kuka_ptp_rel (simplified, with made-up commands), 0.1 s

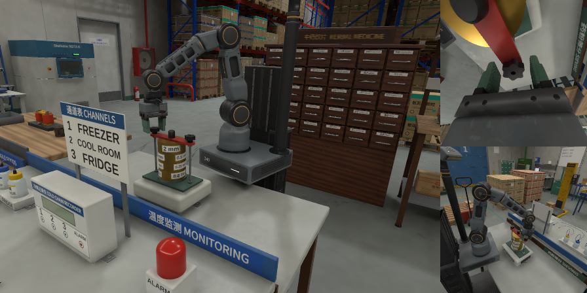R joints 21 5 121 0 54 72, 393 -126 271, 0 0 -100, 100 -4 0, 56. Torso joints 513. Base. Camera 956 799 546, -68 -67 -31, -71 70 3

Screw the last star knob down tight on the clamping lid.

PTP_REL {A1 0.03, A2 -1.06, A3 -0.67, A4 0.00, A5 1.73, A6 -0.04}
